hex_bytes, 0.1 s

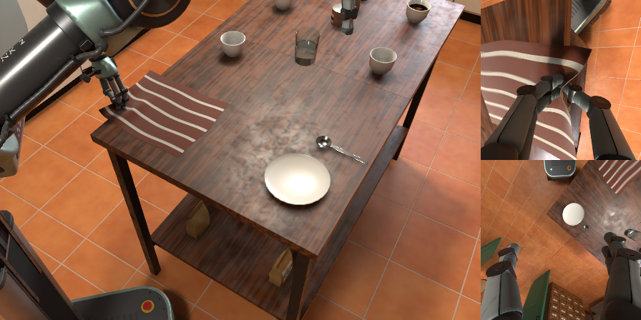R 134 360 637, 0 100 0, -21 0 98, 126, tips 0 -75 146, 12 74 147, -12 74 147. L -386 934 1039, 26 91 -33, -75 40 52, 0, tips 0 9 147, 12 -4 148, -12 -5 148. Camera 951, -1 76 65, 100 1 0

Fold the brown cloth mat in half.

8008008008008008000008008008008008008008008008008097F37FA78C8197EBFFF8007AF7DC8008417E98008467EA
